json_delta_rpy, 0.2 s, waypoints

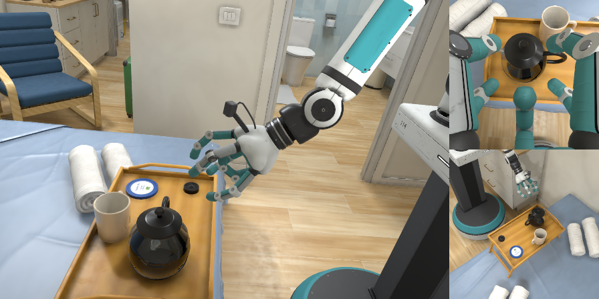R 651 164 458, 75 4 -66, -50 -62 -61, 61, tips 0 -53 147, 50 -16 147, 24 33 147, 13 -17 93, -42 -14 149. Camera 661 711 835, -5 -87 -50, -99 0 10

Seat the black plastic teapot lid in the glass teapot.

{"arm": {"position": {"x": -0.1, "y": -0.5, "z": 0.6}, "grip": 0.38, "index": {"index_x": 0.3, "index_y": -0.2, "index_z": 0.0}, "middle": {"middle_x": -0.2, "middle_y": -0.1, "middle_z": -0.3}, "ring": {"ring_x": 0.0, "ring_y": 0.1, "ring_z": 0.0}, "little": {"little_x": 2.1, "little_y": 0.6, "little_z": -1.6}}}
